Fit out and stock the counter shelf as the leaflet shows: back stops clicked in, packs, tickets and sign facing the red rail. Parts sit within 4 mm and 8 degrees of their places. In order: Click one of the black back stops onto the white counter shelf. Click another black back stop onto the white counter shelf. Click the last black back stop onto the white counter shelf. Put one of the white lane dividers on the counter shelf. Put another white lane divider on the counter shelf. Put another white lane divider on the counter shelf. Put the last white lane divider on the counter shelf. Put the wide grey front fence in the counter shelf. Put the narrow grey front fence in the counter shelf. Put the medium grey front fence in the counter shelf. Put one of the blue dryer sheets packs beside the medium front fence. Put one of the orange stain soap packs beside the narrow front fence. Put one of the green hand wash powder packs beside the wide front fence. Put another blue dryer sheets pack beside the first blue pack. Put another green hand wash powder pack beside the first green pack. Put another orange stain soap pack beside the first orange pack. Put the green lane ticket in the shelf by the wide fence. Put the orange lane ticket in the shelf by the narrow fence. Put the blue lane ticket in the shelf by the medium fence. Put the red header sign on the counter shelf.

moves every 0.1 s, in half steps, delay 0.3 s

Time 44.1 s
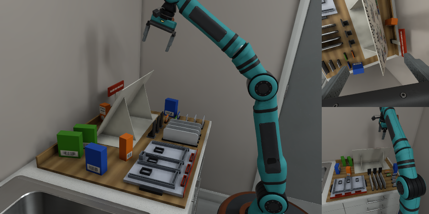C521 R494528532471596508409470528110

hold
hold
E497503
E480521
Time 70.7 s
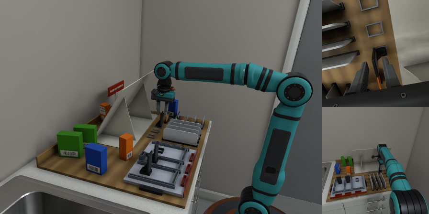C521 R507615528500600500404500529028

hold
R504498499500500500472
hold
hold
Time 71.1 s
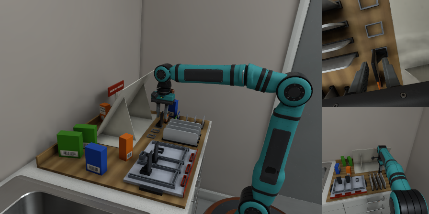C521 R507617528500600500404500529028

hold
hold
hold
hold
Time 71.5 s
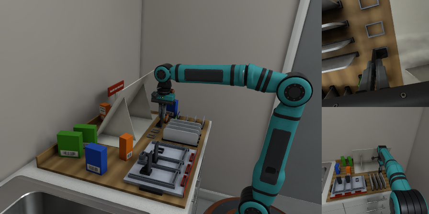C521 R508617528500600500404500529005

hold
R501482498
R499464490
R493448462
R487444429
R482454395
R483470376
R486486366
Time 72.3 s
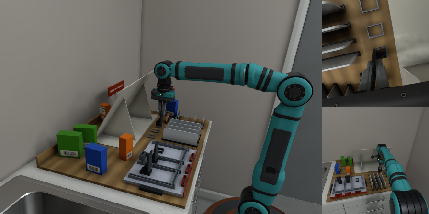C521 R506611524500600500404500529005

R490494363
R497498361
R503502361
R512502369
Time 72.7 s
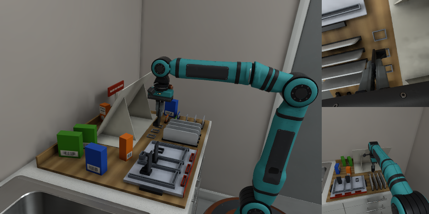C521 R503606498500600501404500529005

R520504379
R526502400
R526504421
R520506450
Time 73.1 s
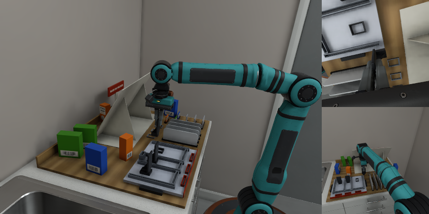C521 R504606474500600501404500529005

R515510473
R507508489
hold
hold
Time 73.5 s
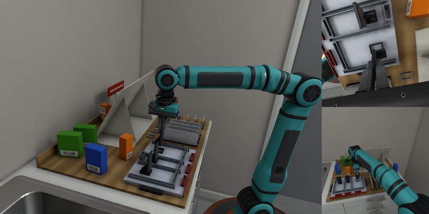C521 R508607463500600500404500529005

hold
hold
hold
hold
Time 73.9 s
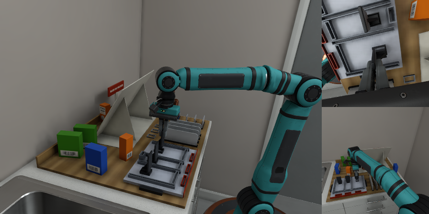C521 R508608462500600500404500529005

R502498501
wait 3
R502504499504500499500
R500512500506500498500
R500522500
R502530499
R504534499
R502534501
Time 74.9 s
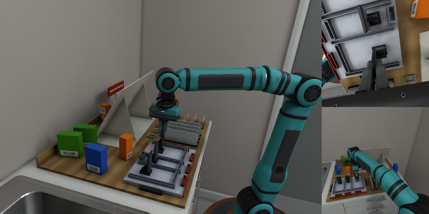C521 R508610462501600502404501529005

R502534501
R501536502
R500538500
R500536500
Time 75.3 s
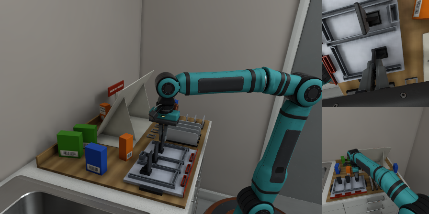C521 R508613462500600501404500529005

R500520500
R500504500
R502500499
hold
hold
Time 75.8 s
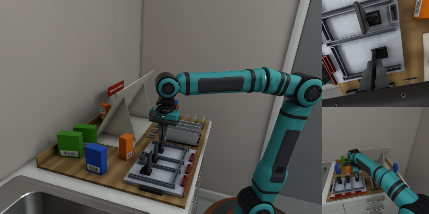C521 R508613462500600501404500529005

R502494499
R502488499
R502478499
R502470499
R502468499
R502470501
hold
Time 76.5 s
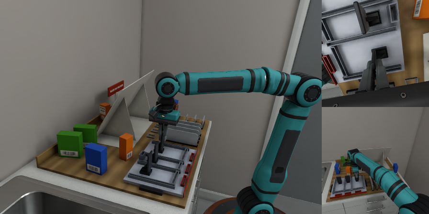C521 R508612462501600503404500529005

hold
hold
hold
hold
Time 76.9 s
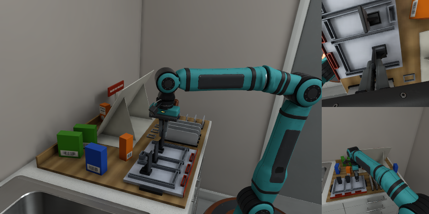C521 R508609462501600502404500529005

R502504501
R502510501502500499500
R502520501
R502528499
R502532499
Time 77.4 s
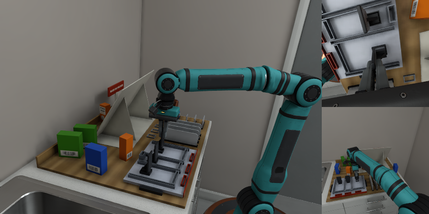C521 R508610462501600503404500529005

R502532501
R502532501
R502536499
R502538499
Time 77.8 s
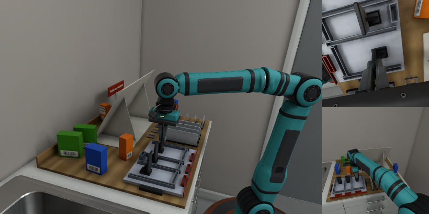C521 R508613462500600502404500529005

R502536499
R502520499
R502506499
R502502499
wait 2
R502496499
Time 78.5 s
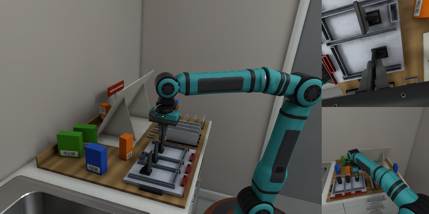C521 R508613462501600502404500529005

R502488499
R502480499
R502470499
R502466499
R502468501
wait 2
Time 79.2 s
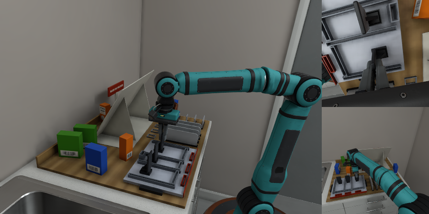C521 R508610462501600504404500529005

hold
hold
R502504499
R502512501
R502522501
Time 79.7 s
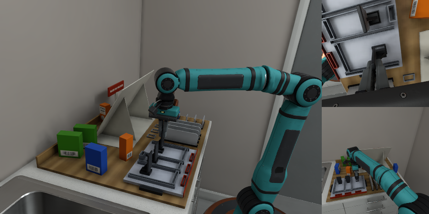C521 R508609462501600503404500529005

R502528501
R502532499
R502532499
R502532501
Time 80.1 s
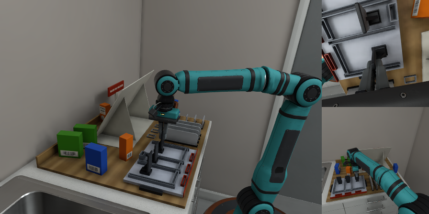C521 R508613462501600503404500529005

R502536499
R502538499
R502536499
R502522499
R502506499
R502504499
R502502499
hold
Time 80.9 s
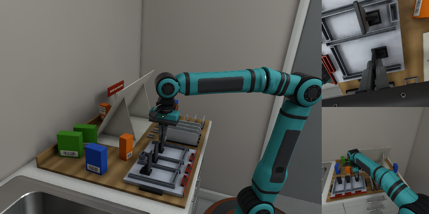C521 R508613462501600502404500529005

hold
R502498499
R502496501500500500500
R502494501
hold
hold
R502494499500500500515
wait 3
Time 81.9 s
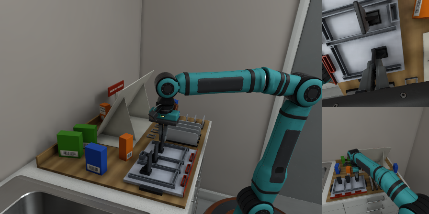C521 R508613462501600502404500529011

R502490501
R502474501
R503448503501492502500
R504422507501478502500
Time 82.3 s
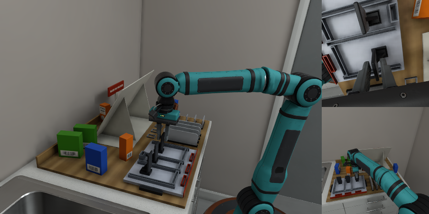C521 R508613462501600502404500529020

R509422523500458500500
R516444541498440500500
R521476555498426500503
R525502557498422500500
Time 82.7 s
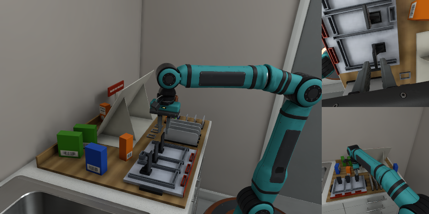C521 R509601464500600503401500516020

R529518550500420500500
R532526543500420500500
R536528538500420500500
R540530536500420500500
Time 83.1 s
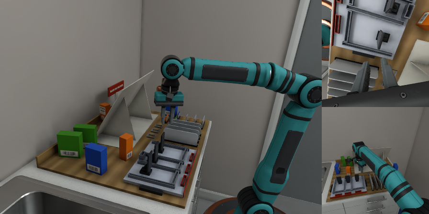C521 R513600474499600501405500468023

R544528535500422500500
R548522537500426500500
R546518537500436500500
R544514536500448500500
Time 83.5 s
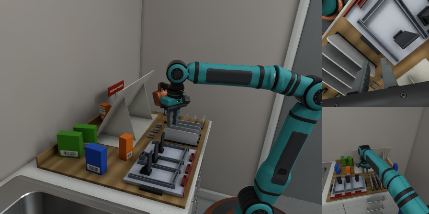C521 R520605481499600500434500425023

R534514529500462500500
R525512522500476500500
R513510512502488499500
hold
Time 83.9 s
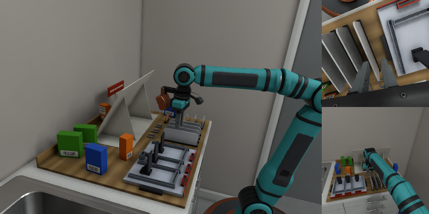C521 R527609487499600499465499406023

hold
R502498499500500500500
hold
hold
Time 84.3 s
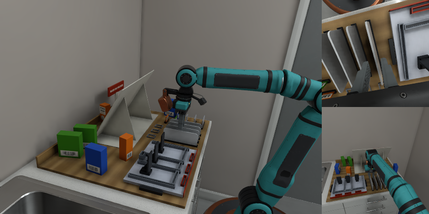C521 R529610489500600500470500404023

R502512499
R502528499
R502546499
R502550499
R504542501
R503528501
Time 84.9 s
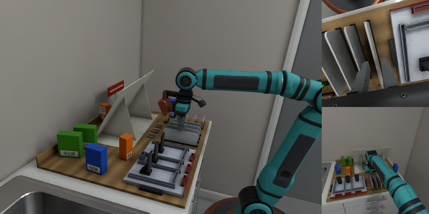C521 R529616489500600500470500405023

hold
hold
R502498499
R502498499500500500477
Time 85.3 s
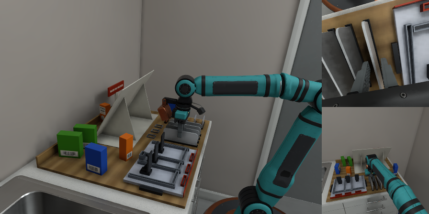C521 R529622489500600500470500405023

hold
hold
hold
hold
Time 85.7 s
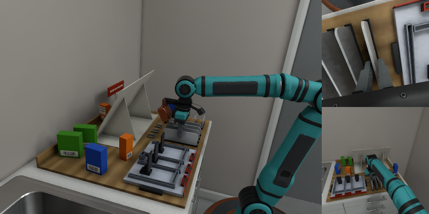C521 R529622489500600500470500405003

hold
R502480499
R498460494
R483430478
R464410459
R449400438
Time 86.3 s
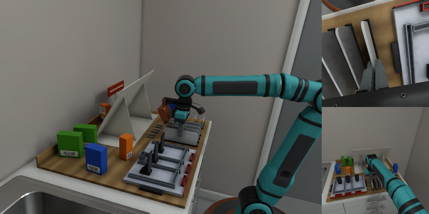C521 R529619489500600500470500405003

R443402424
R442408409
R445418398
R450430386
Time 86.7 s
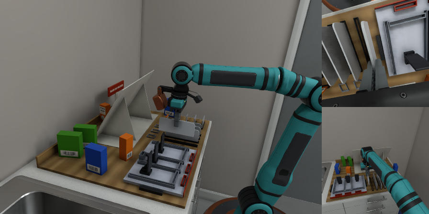C521 R520601479500600501470501405003

R456442378
R462456370
R466470364
R469484361
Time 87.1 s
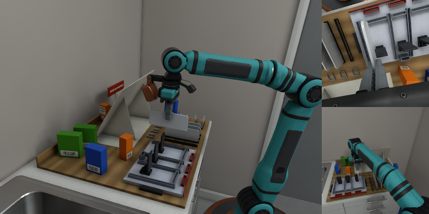C521 R510588458500600501470501404003

R471500360
R474526368
R476554382
R481586412
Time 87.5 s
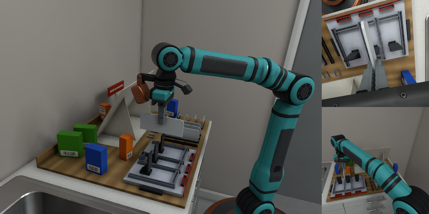C521 R503584430500600501470501404003

R489604443
R496602472
R501586489498500501500
R501560497
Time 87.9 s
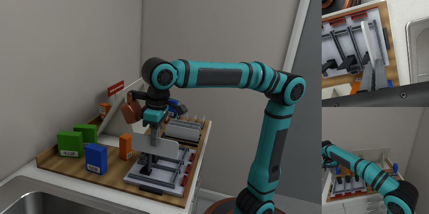C521 R500598415500600501470501404003

R503538501
R503516501
hold
R501498502
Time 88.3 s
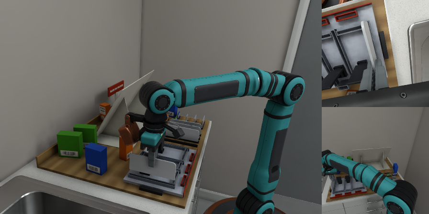C521 R499611413500600500470500404003

hold
hold
hold
hold
hold
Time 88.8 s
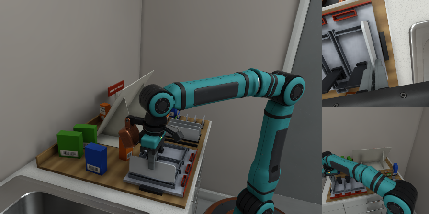C521 R499612413500600500470500404003

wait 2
R503504503
R504512505
R503522503
R503526503
R503522501
R502514501
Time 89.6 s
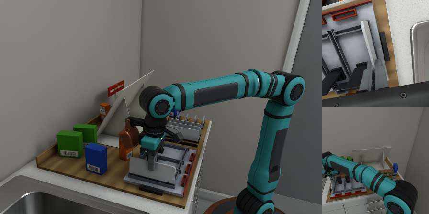C521 R499615413500600500471500404003

hold
hold
R503500501500500500515
hold
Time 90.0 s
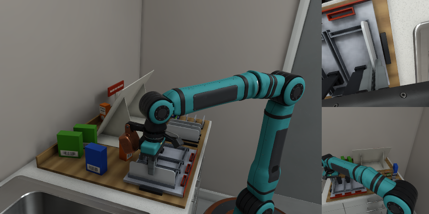C521 R499618413500600500470500404003

hold
hold
R501494502
R501482502
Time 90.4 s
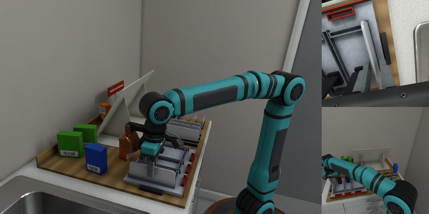C521 R499618413500600500471500404018

R503464503
R506438505
R512422513
R526432538
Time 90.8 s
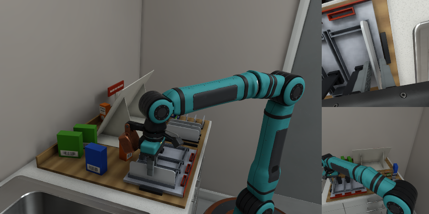C521 R499614413500600500470500404018

R543454566500500500504
R552480595
R556498613
R550508623
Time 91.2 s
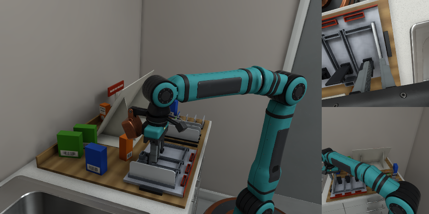C521 R503604419500600500470500404022

R547510626
R545510626
R543510627
R543510627
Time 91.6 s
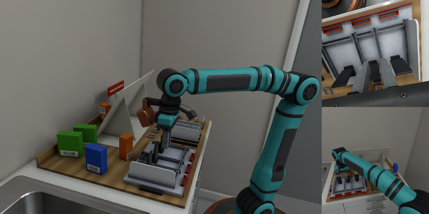C521 R513605441500600499470499404022

R542510627
R542510627
R539508626
R539508620
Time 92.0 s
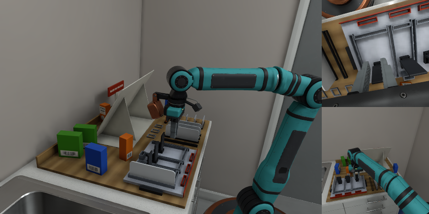C521 R521607465500600499470499404022

R536504610
R533504592
R525506574
R518508551
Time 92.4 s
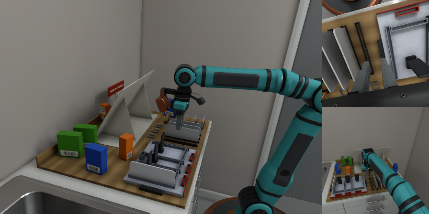C521 R528608487500600499470499404022

R511508530
R506504513
hold
hold
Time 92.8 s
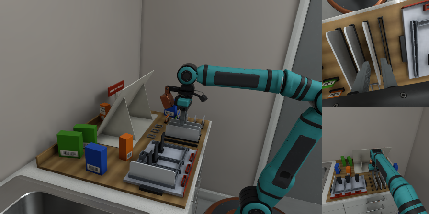C521 R531610498500600499471499404022

hold
hold
hold
R502500499
hold
